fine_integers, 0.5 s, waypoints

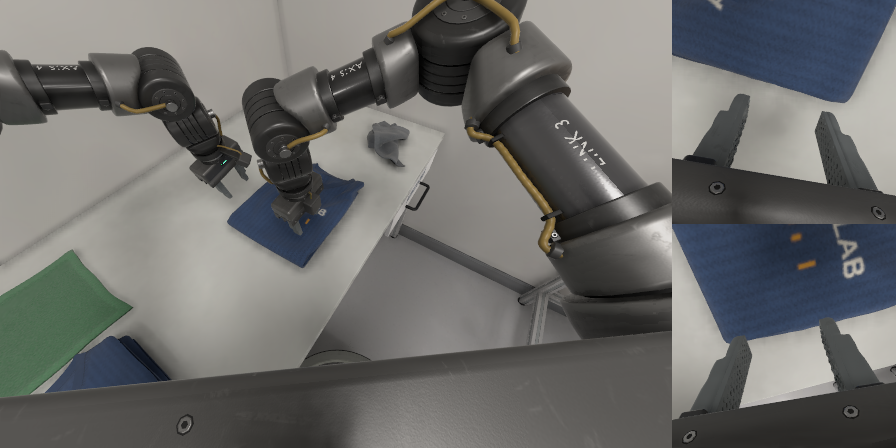R 471 36 877, 11 -6 -99, 79 -61 12, 56. L 601 220 877, 17 -5 -98, -78 60 -17, 54. Base. Head -5 55. Camera 122 -6 1351, 57 -5 -82, -9 -100 0
47120,3575,87675,27293,13441,1105,5621,60070,21964,87727,-13277,26931,-1902,5441,0,0,0,-864,9610

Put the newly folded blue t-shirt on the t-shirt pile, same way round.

42732,7318,83952,27344,13483,709,5621,56046,24718,83959,-13698,27704,-1488,5441,-5,0,2,-836,9601
